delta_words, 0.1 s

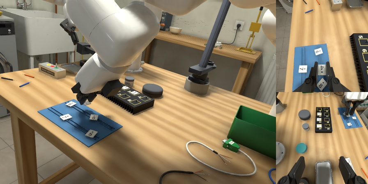R -186 161 809, 45 77 -45, -68 -3 -73, 80. L -102 244 495, -43 82 39, 67 0 74, 19. Camera 304, 6 40 92, 99 -15 0

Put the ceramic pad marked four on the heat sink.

L right 10 up 11 away 5 ccw 10 close 6
